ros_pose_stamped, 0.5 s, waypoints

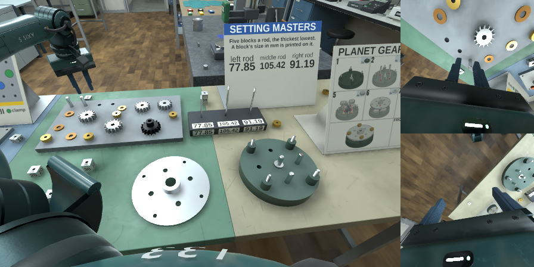R 382 -291 334, 0 0 -100, 0 100 0, 110. L 400 677 108, 5 13 -99, -93 37 0, 28. Base. Head 30 43. Camera 101 42 441, 63 37 -69, 51 -86 0
right_pose: {position: {x: 0.3821, y: -0.2912, z: 0.3342}, orientation: {x: 0.000, y: 1.000, z: 0.000, w: 0.000}}
right_gripper: {position: 0.1100}
left_pose: {position: {x: 0.4001, y: 0.6774, z: 0.1077}, orientation: {x: -0.562, y: 0.824, z: 0.041, w: 0.060}}
left_gripper: {position: 0.0284}
base: {forward: 0.0000, left: 0.0000, turn_left: 0.000}
head: {pan: 0.532, tilt: 0.756}

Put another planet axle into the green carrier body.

right_pose: {position: {x: 0.3821, y: -0.2912, z: 0.3344}, orientation: {x: 0.000, y: 1.000, z: 0.000, w: 0.000}}
left_pose: {position: {x: 0.3998, y: 0.7236, z: 0.0825}, orientation: {x: -0.565, y: 0.821, z: 0.049, w: 0.066}}
base: {forward: -0.0001, left: 0.0001, turn_left: 0.000}
head: {pan: 0.531, tilt: 0.755}
